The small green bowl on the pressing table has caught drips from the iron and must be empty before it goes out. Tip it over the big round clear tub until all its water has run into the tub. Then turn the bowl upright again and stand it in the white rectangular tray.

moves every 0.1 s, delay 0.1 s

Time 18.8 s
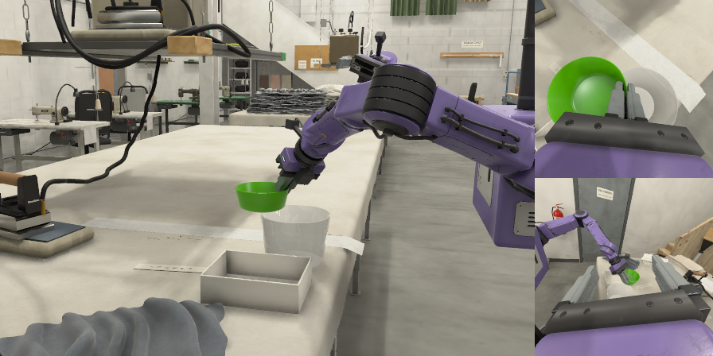C512 R561506610450507414419463545094e661545654 L514576562461571558590516541008e552516450

L564500518500514500500
L563501517500514500500
L556502515500512500500
L546501513500510500500
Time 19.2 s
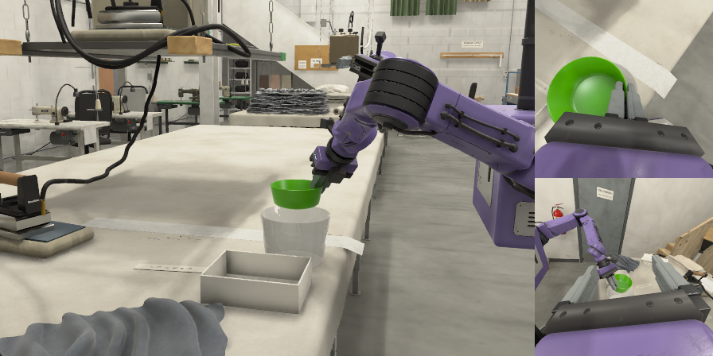C512 R561506610450507414419463545094e661545654 L535576568471571564595515526008e553514452

L530501509
L518501505
L509501502
hold
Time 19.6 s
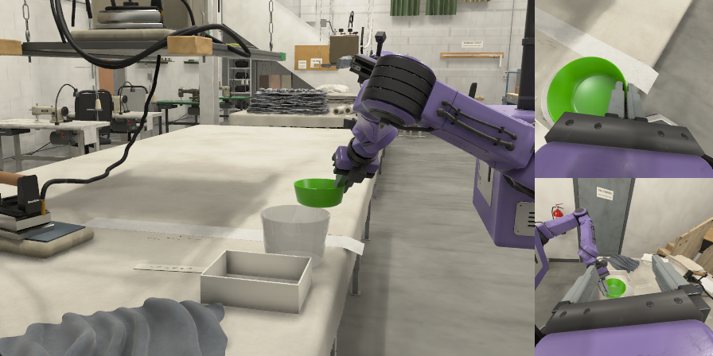C512 R561506610450507414419463545094e661545654 L548576571477571566597515518008e553513455

hold
L500499500
hold
hold
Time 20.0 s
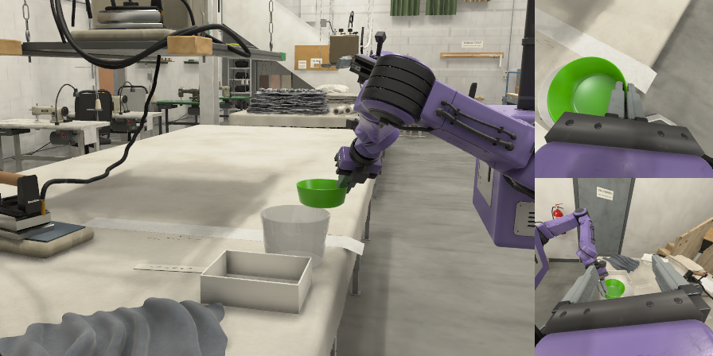C512 R561506610450507414419463545094e661545654 L549577571477571566597515518008e553513455

L500498500500500498500
L500495501501499494500
L500491502502498488500
L499488502504498484500
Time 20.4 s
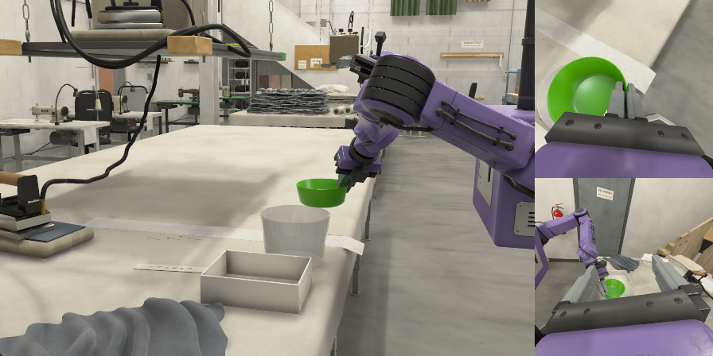C512 R561506610450507414419463545094e661545654 L549576572478572566598513518008e553513455

L498486503505497480500
L497485502505497478500
L495484502506497478500
L493485502506497478500
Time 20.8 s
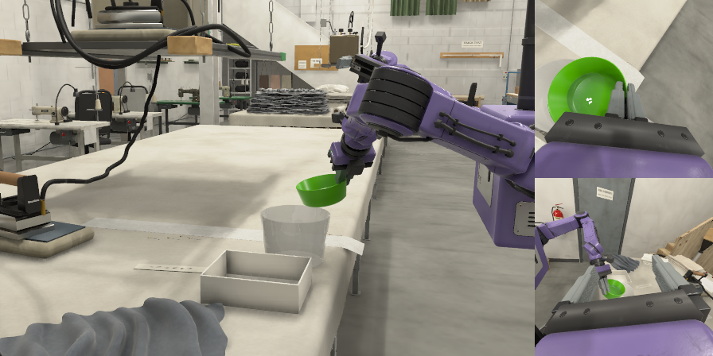C512 R561506610449507414419463545094e661545654 L549572572492572569597490522008e551517452

L491486502506497478500
L490487501506497477500
L489488500507497478500
L488488499507497478500
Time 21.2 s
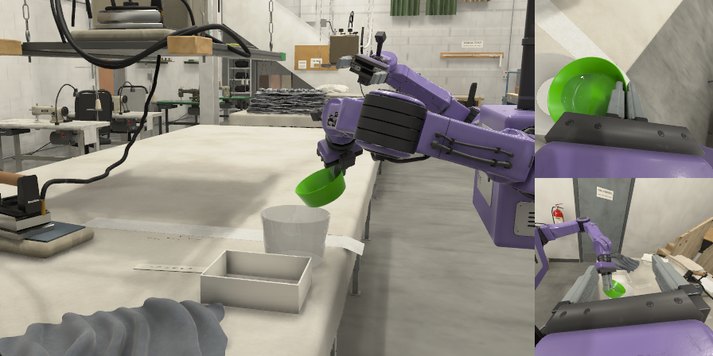C512 R561506610449507414419463545094e661545654 L546567573508567574590463523008e549526449

L488489499507497479500
L487490499506497480500
L486491498506497480500
L485492498506497481500
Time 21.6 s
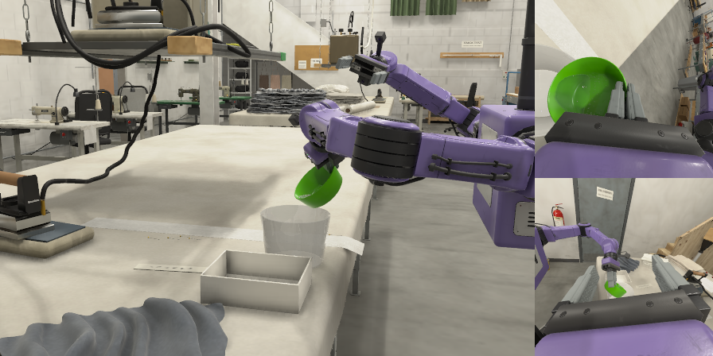C512 R561506609449507414419463545094e661545654 L542563573521557579577440523008e548535448

L485493497507497481500
L484493497507497482500
L484493496507497481500
L483493495507497481500
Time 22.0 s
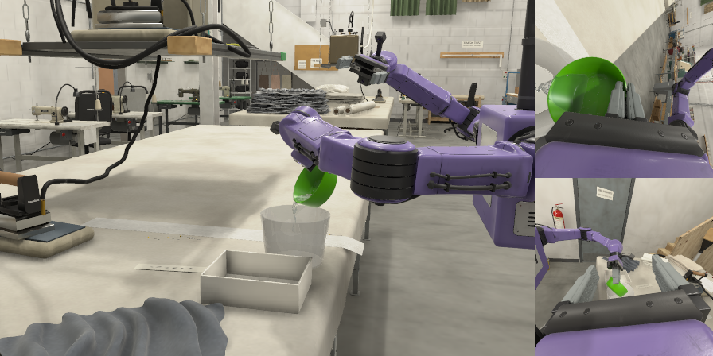C512 R561506610449507414419463545094e661545654 L537560572531545584560423520008e547542447

L483494495507497481500
L482494494507498482500
L483495494507498482500
L482495493507498481500
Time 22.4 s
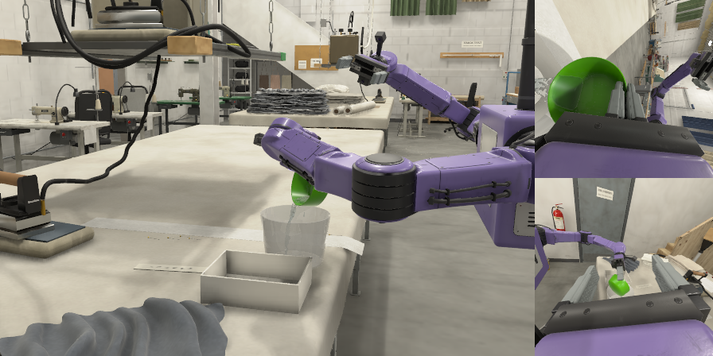C512 R561506610449507414419463545094e661545654 L531558570536531588540410515008e547549447

L481495493508498480500
L480496492508499480500
L479497492509499480500
L480498492509499481500
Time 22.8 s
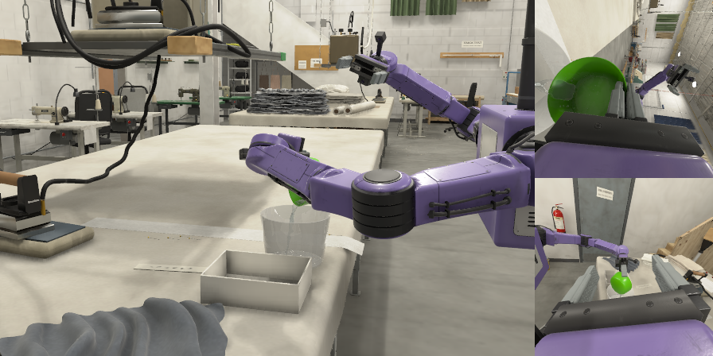C512 R561506610449507414419463545094e661545654 L524557568540514591518402507008e548556448

L484499494507499484500
L489500495505500489500
L494500497502500494500
L498500499501500497500
